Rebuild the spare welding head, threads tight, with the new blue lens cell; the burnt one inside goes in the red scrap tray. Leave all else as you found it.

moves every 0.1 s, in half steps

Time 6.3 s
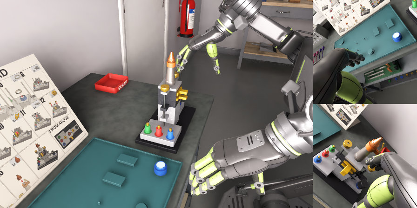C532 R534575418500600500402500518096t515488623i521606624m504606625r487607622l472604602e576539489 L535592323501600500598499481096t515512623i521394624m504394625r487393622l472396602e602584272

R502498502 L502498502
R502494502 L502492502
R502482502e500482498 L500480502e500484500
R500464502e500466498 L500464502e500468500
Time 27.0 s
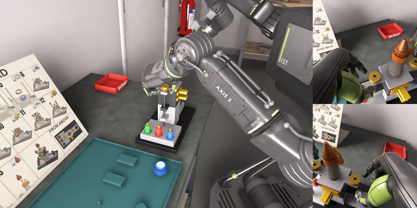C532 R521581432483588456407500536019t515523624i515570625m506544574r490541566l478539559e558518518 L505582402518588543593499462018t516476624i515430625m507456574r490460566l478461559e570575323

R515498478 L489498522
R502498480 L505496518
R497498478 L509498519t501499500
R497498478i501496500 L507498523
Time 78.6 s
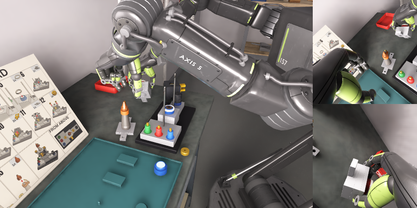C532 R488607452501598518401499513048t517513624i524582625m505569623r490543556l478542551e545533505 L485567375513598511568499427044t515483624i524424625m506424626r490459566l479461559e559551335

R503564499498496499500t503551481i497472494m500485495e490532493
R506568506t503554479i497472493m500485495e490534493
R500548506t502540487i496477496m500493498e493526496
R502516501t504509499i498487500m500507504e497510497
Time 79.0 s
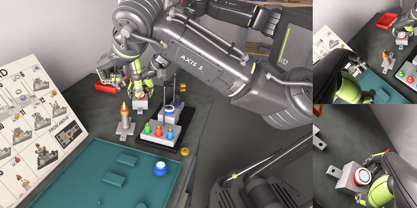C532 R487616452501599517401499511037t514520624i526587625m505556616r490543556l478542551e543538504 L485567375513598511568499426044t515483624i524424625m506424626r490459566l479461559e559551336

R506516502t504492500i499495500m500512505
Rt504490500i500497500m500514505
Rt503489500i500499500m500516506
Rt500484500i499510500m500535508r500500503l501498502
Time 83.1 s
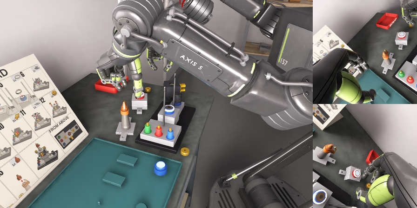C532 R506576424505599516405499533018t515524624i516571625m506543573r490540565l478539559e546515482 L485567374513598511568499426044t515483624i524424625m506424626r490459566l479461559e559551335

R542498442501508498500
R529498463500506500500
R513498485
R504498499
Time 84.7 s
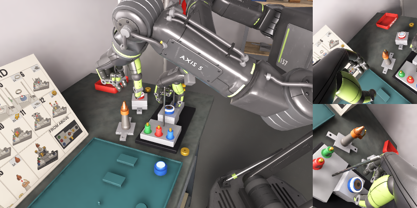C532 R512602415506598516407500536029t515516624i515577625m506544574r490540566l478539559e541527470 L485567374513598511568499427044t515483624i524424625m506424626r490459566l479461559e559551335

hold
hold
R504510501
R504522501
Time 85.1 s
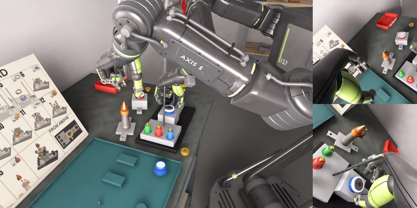C532 R513604416506598516407500536029t515516624i515577625m506544574r490540566l478539559e541528470 L485567374513598511568499427044t515483624i524424625m506424626r490459566l479461559e559551335

R502524501
R502520501t500507500i500494500
R502514501t500513500i500488500
Ri500488500
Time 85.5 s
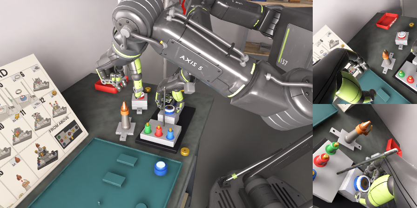C532 R512608415506599516407500536019t515524625i515571626m506543574r490540566l478539559e540531469 L485567374513598511568499427044t515483624i524424625m506424626r490459566l479461559e559551335

R501500503t500508500i500491500
Rt500503499i501494498m500500499
Rt501508497i502489496m500500497r500500497l501500498
Rt501513496i502485495
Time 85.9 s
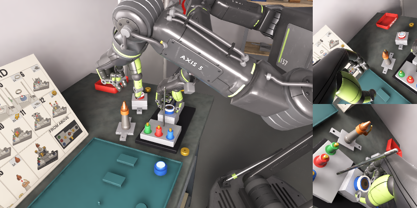C532 R512608415506599516407500536018t515523624i515569625m506544573r490540565l479539558e540531469 L485567374513598511568499427044t515483624i524424625m506424626r490459566l479461559e559551335

Ri502487497m500500497r500500497l501500497
Rt501513497i501488498m500500497r500500497
Rt502514497i502487497m500500497l501500498
Ri502486497m500500497r500500497l500500498
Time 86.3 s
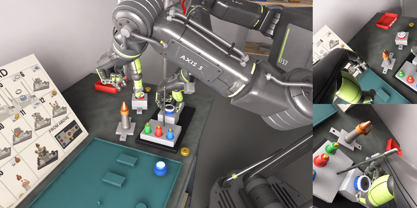C532 R512608415506599516407500536017t515524624i515569625m506544569r490540561l479540556e540531469 L485567374513598511568499427044t515483624i524424625m506424626r490459566l479461559e559551335

R501496503t501515497m500500497r500500497l500500498
R502484501m500500497l500500498
R502464501t500512497i501488497m500500497r500501497l500501498
R501442503t500507498i500492498m500500497l500501498
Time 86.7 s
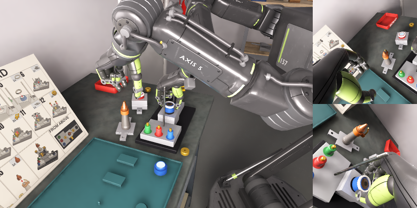C532 R512604415506598516407500536017t515524624i515569625m506544565r490540558l479540553e540529470 L485567374513598511568499426044t515483624i524424625m506424626r490459566l479461559e559551335

R501428503t500506499i500493499m500501498
R502422501t501506499r500502499l500501499
R502420501t501507499i501494499m500501501r500502500l500501500e517458507
R501422503m500500501e517458507
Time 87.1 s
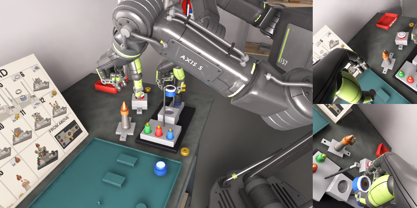C532 R513587415506599516407500536019t515523624i515570626m506545564r490542557l478541552e543520472 L485567374513598511568499426044t515483624i524424625m506424626r490459566l479461559e559551335

R499420502
R498420508
R491426516500496500500
R468452542500492500500
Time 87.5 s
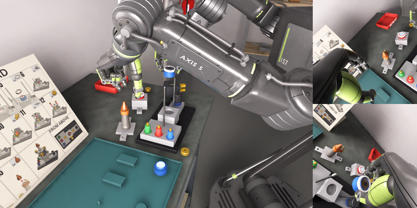C532 R511572418505599516406500534019t515523624i515570626m506544565r490543557l478542552e547513475 L485567374513598511568499426044t515483624i524424625m506424626r490459566l479461559e559551335

R447478569500490500500
R436494583500488500500
R436498583498488499500
R437500581500488500500t500508498i501492498
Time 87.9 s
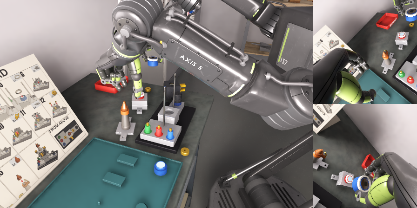C532 R497570435505599516403501526019t515523624i515570626m506544565r490543557l478542552e548515490 L485567375513598511568499427044t515483624i524424625m506424626r490459566l479461559e559551335

R437498581500488500500t500510498i501490498m500500499
R437498581499486502500t501512498i502489498r499500499l500500499
R437498581499486502500t501513497i502488497m500501498
R437498581499488502500t501514497i502486497
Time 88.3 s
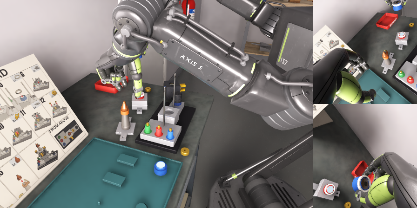C532 R482570452503599517401501516018t515524624i515569626m506545563r490543557l478542551e549519503 L485567375513598511568499427044t515483624i524424625m506424626r490459566l479461559e559551335

R437498581499488502500i502485496
R437500581501488503500r500501499
R437502579502488501500
R437510579500488500500t501515496
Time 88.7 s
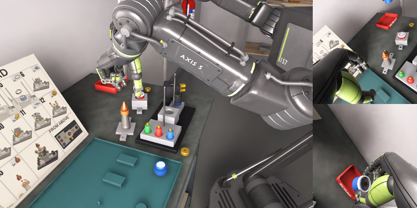C532 R468571470502598517400501507018t515524624i516569625m506545563r490543556l478542551e550524510 L485567375513598511568499427044t515483624i524424625m506424626r490459566l479461559e559551335

R440520575499488502500
R444538570499488502500
R450554564499486502500
R458570554499486502500
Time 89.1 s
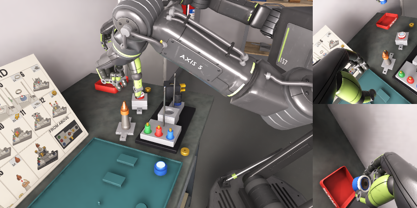C532 R456581485500599517400501497018t515524624i516569625m506545563r490543556l478542551e549532513 L485567375513598511568499427044t515483624i524424625m506424626r490459566l479461559e559551335

R468582542499488502500e488544498
R477590526499488502500
R486594517501488503500
R495588509499488502500
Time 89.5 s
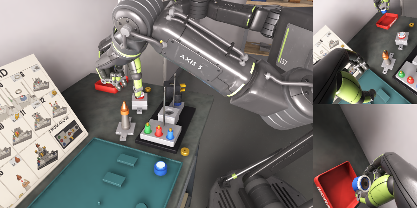C532 R450601491498598517401500488018t515524624i516569625m506545563r490543556l478542551e547542513 L485567375513598511568499427044t515483624i524424625m506424626r490459566l479461559e559551335

R499574504500490500500t502512497i501488497
R502542501t502514497i501487497
Rt502509498i501491498
Rt501506499i500494499
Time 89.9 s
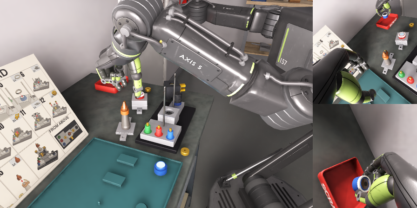C532 R450609491498599517401500485019t516524624i515569625m506545563r490543556l478542551e546548513 L485567375513598511568499426044t515483624i524424625m506424626r490459566l479461559e559551335

Rm500499501r500499501l501500501
Rm500499502
Rt500507499
R503496497
R504496495
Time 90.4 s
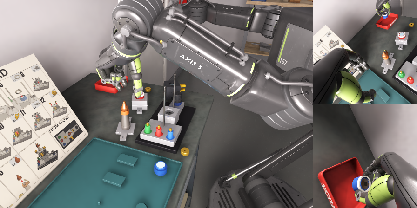C532 R450609491498599517401500485019t516523624i514570626m506544565r490542557l478542552e546548513 L485567375513598511568499427044t515483624i524424625m506424626r490459566l479461559e559551335

hold
hold
hold
R503512499499500502500
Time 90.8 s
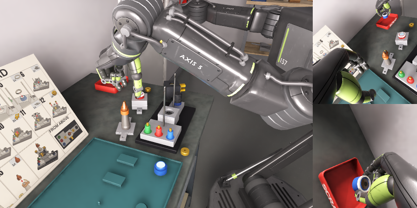C532 R450609491498599517401500485019t516524624i514570626m506544565r490542557l478542552e546547513 L485567375513598511568499426044t515483624i524424625m506424626r490459566l479461559e559551335

R505528497
R504536499
R503532499
R503528499
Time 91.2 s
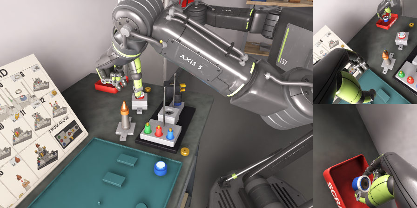C532 R450617491497599517401500485019t516524624i514570626m506544565r490542557l478542552e546551513 L485567375513598511568499427044t515483624i524424625m506424626r490459566l479461559e559551335

R503524499t499505499i501495499r500500501
R503514499t500502500i501498500r500500501
R503506497t500499500i500501500r500500499
Rt501497500i500503500r500500499
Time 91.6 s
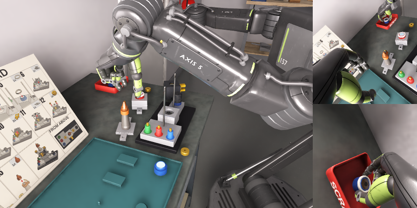C532 R450620490497599516401500485020t515522625i515571626m506544565r490542557l478542552e545553512 L485567375513598511568499426044t515483624i524424625m506424626r490459566l479461559e559551335

Rt501495500i500505500
Rt500493500i500507500m500499504r500499504l500499502
Rt499496500i500505500m500500506l501497503
Ri500502500m500500506r500499503l501497504
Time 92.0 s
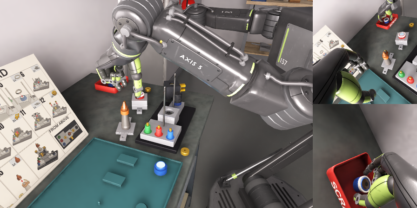C532 R450621490497599517401500485029t515517625i515577626m506544569r490541560l479539554e545553512 L485567375513598511568499427044t515483624i524424625m506424626r490459566l479461559e559551335

Rm500500505r500498504l501498503
Rm500500504
Rr500499503l500500502
Rr500500502
R502492501
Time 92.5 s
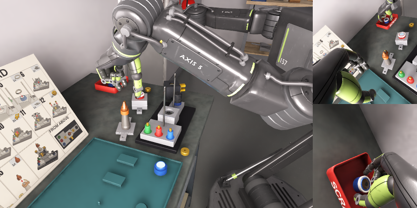C532 R450621490497599517401500485029t515517624i515577626m506544574r490540564l479538558e545553512 L485567375513598511568499427044t515483624i524424625m506424626r490459566l479461559e559551335

R502488501t500506500i500493500r500501502l500501502
R502488501t500512500i500487500
R503492499t500512500i500487500
R503494499t500511500i500493500
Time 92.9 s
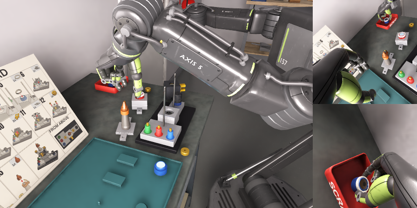C532 R450619491497599517401500485019t515523625i514570626m507544574r490541566l478539559e546552512 L485567375513598511568499426044t515483624i524424625m506424626r490459566l479461559e559551335

Rt500503499i501494498
Rt501507498i502489497m500500498r500500497l500500498
Rt501511496i503484495m500500497l501500497
R504494499t501514496i502486496r500500497
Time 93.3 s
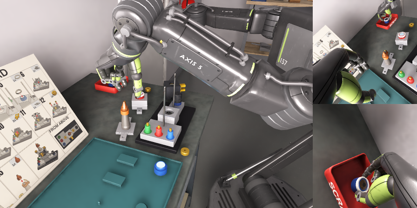C532 R450619491497599517401500485018t515523625i515568626m507544572r490541564l478539558e546552512 L485567375513598511568499427044t515483624i524424625m506424626r490459566l479461559e559551335

R504490499t501516496i502485496m500500497r500500497l501501497
R503486499t501517496m500500497r500500497
R503484499m500500497l500500498
R503482499t502517496i502485496m500500497r500500497l500500498
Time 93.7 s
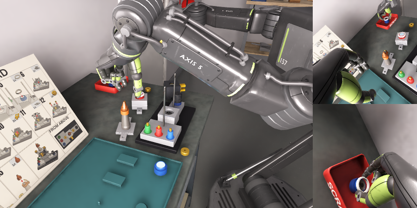C532 R450617491497599516401500485018t515523624i515567625m507544569r490541561l479540555e546551513 L485567375513598511568499426044t515483624i524424625m506424626r490459566l479461559e559551335

R503484499m500500497l500500498
Rm500500497r500501497l500501498
Rm500500497l500501498
hold
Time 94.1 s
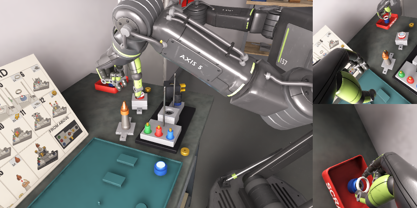C532 R450615491497599516401500485018t515523624i515567625m507544565r490541558l478541552e546550513 L485567375513598511568499427044t515483624i524424625m506424626r490459566l479461559e559551335

Rm500501498r500501498l500501499
R503492499 L503498497500498500500
R503470497502498501500 L500498487500488500500
R506442494502496501500 L495498475500476500500
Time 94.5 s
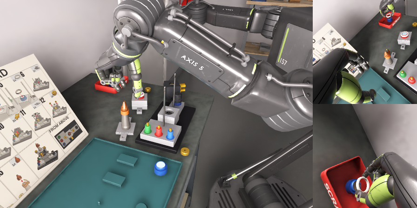C532 R450611491497598517401499484018t515523624i515567625m507545563r490542556l478542551e546549513 L484567373513598512572499431044t515483624i524424625m506424626r490459566l479461559e560552334

R512420483500492500500 L495496471500472500500e509500478
R517408468500490500500 L493496470500470500500e511500478
R525416447500490500500 L493498470500470500500e510502480
R533436429500492500500 L495500471500470500500e510502480
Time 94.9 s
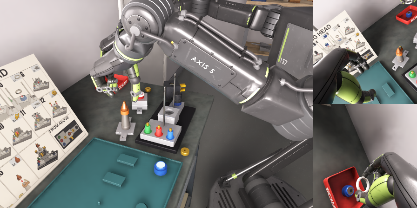C532 R454594482495598517403499477018t515523624i515567625m507545563r490542556l478542551e548541515 L482567367510598514586499449044t515483624i524424625m506424626r490459566l479461559e562552329

R537458415500492500500 L495498471500470500500e508502482
R540476408500490500500e495476482 L494496473499474502500
R543490405498490499500e491480476 L497498484499484502500
R543494405498490499500 L499498496
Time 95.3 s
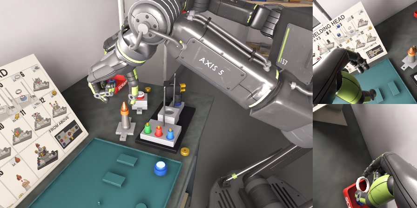C532 R462590462494599516404499471018t515523624i515567625m507545563r490542556l478542551e548535512 L480567363507599516593500462044t515483624i524424625m506424626r490459566l479461559e564552326

R545498405500490500500
R543498405500492500500
R544498403500492500500
R544498403500490500500
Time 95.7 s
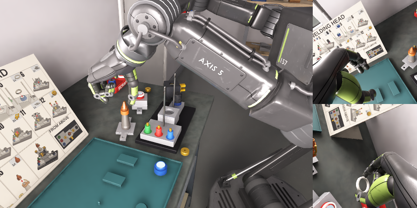C532 R471590442493598516407499464018t515523624i515567625m507545563r490542556l478542551e545533505 L480567363507599516593500462044t515483624i524424625m506424626r490459566l479461559e564553326

R545498405501490498500
R543498405498490499500
R542498406498490499500
R542498406500490500500
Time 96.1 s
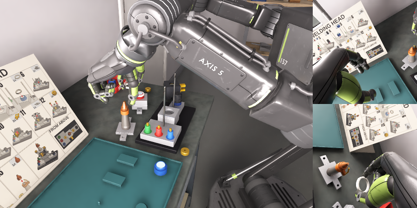C532 R480590421492599515409499458018t515523624i515567625m507545563r490542556l478542551e542532494 L480567363507599516593500462044t515483624i524424625m506424626r490459566l479461559e564553326

R542498406500492500500e490490432
R545498405500492500500
R544496407500490500500t503516496r499501500
R542498406498490499500
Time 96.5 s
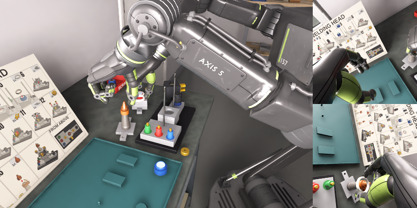C532 R489590400491599515413500452018t516523624i515567625m507545563r490542556l478542551e540530480 L480567363507599516593500462044t515483624i524424625m506424626r490459566l479461559e564553326

R542498406497490501500
R542498406499490502500
R542500406500492500500
R544504409500492500500e508522423
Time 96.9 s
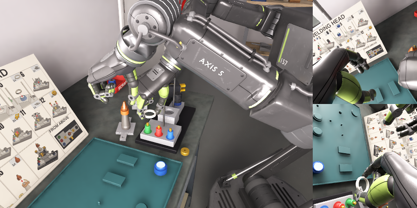C532 R498591380490599514416499446018t517523624i515567625m507545563r490543556l478542551e541531463 L480567363507599516593500462044t515483624i524424625m506424626r490459566l479461559e564553326

R542518413497490501500e502552427
R538538420497490501500e502574434
R528562438500490500500e504594449
R520578456500490500500e503600463
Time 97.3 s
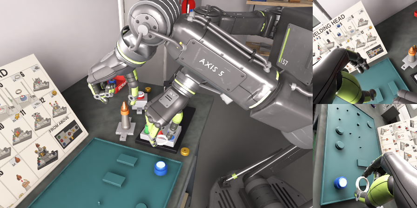C532 R505601363490599513420500440018t517523624i515567626m507545563r490543556l478542551e542545449 L480567363507599516593500462044t515483624i524424625m506424626r490459566l479461559e564553326

R514578477e507590479
R507566492497496501500t500516497
R504536499
R501512503499498502500
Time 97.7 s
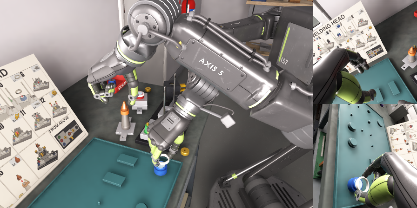C532 R506613361489599512422499438018t516523625i515567625m507545563r490543556l478542551e542558447 L480567363507599516593500462044t515483624i524424625m506424626r490459566l479461559e564552326

R501498503
hold
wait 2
R501496504
R500496506 L503496505
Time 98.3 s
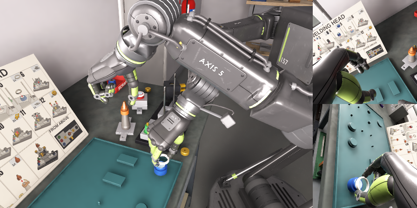C532 R506613361488599512422499437018t516523625i515567625m507545563r490543556l478542551e542558447 L480567363507599516593500462044t515483624i524424625m506424626r490459566l479461559e564552326

hold
R503498503
L503498503
hold
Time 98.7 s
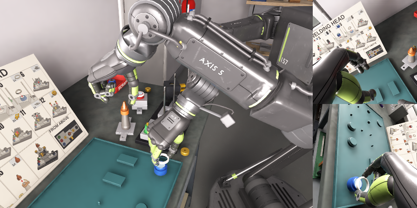C532 R506613361488599512422499437018t516523625i515567625m507545563r490543556l478542551e542558448 L480567363507599516593500462044t515483624i524424625m506424626r490459566l479461559e564552326

R500504500
R497518497
R495522496
R498516499
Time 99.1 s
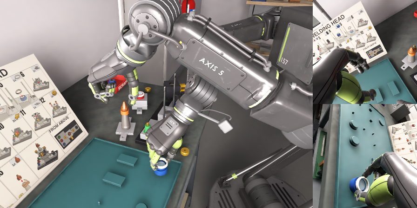C532 R505616360489599512422499437018t516523625i515567625m507545563r490543556l478542551e543560446 L480567363507599516593500462044t515483624i524424625m506424626r490459566l479461559e564552326

R499510502
R501508503
R501506503
hold
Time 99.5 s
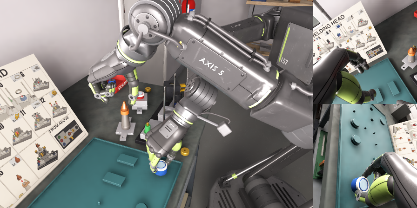C532 R505618360488599512422499437018t516523625i515567625m507545563r490543556l478542551e543561446 L480567363507599516593500462044t515483624i524424625m506424626r490459566l479461559e564552326

hold
Rt500512497i501488497
Rt500504499i500496499
Rt500499500i500501500
Rt500497500i500503500
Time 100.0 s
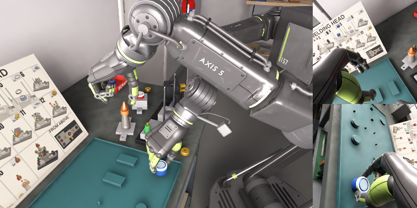C532 R505618360488599512422499437020t515522625i515569626m507545563r490543556l478542551e543561446 L480567363507599516593500462044t515483624i524424625m506424626r490459566l479461559e564552326

Rt501495500i501505500
Rt500493500i500509500m500499505r500499502l500499501
Rt500495500i500507500m500500506r500498506l501498505
Rt499498500i500504500m500500506r500499504l500499504
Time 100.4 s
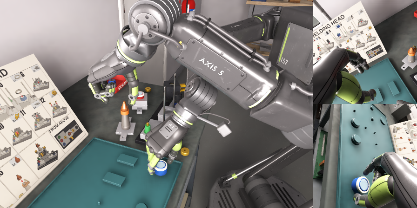C532 R505619360488599512422499437030t516516625i515577626m507545568r490541560l478540554e543561446 L480567363507599516593500462044t515483624i524424625m506424626r490459566l479461559e564552326

Rm499500506r500499503l500499503
Ri500499500r500500502l500500502
Rt500501500m500499504
Rr500500502l501500502
Rr500500502
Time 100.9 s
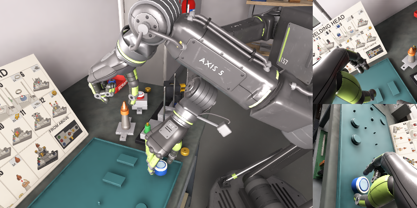C532 R505619360488599512422499437029t515516625i515577626m506544574r490541563l478540557e543561446 L480567363507599516593500462044t515483624i524424625m506424626r490459566l479461559e564552326

R501500503r500500502l500500502
R501504503r500500502l500500502
hold
R503500503
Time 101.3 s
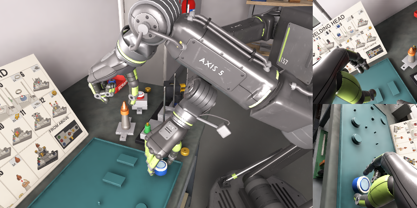C532 R505619361488599512422499437029t515517625i515577626m507544574r490541565l478540559e543562446 L480567363507599516593500462044t515483624i524424625m506424626r490459566l479461559e564552326

Rr500499501
hold
Rt500506500i500494500
Rt500512500i500487500
R503496505t500512500
